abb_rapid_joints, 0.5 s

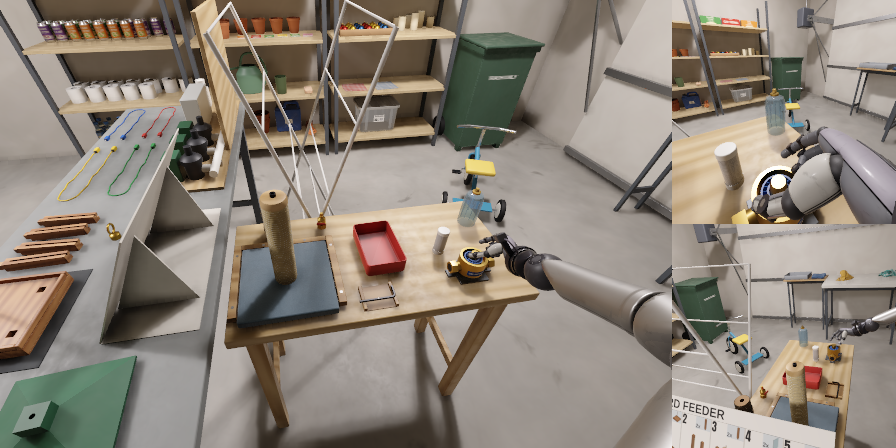R joints 116 78 29 73 -19 2 9, 557 -522 95, 65 39 -66, 52 -86 0, 36, tips 13 6 105, 12 72 105, 6 37 62, -8 34 55. Torso joints 730. Base. Camera 132 -26 652, 73 -21 -66, -28 -96 0
MoveAbsJ [115.5,77.8,28.9,73.4,-18.7,1.5,9.3], vmax, fine, tool0;
g_MoveTo 35.6;
Set_thumb [12.7,6.3,104.6];
Set_index [12.5,72.1,105.5];
Set_middle [5.6,36.9,62.3];
Set_ring [-8.3,33.7,55.0];
Set_torso [730.4];
Set_base [0.0,0.0,0.0];

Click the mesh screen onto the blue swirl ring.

MoveAbsJ [111.7,80.3,41.9,83.4,-16.5,-12.4,-8.9], vmax, fine, tool0;
g_MoveTo 35.8;
Set_thumb [12.5,6.0,104.6];
Set_index [12.4,72.0,105.5];
Set_middle [5.7,36.9,62.4];
Set_ring [-8.3,33.7,55.1];
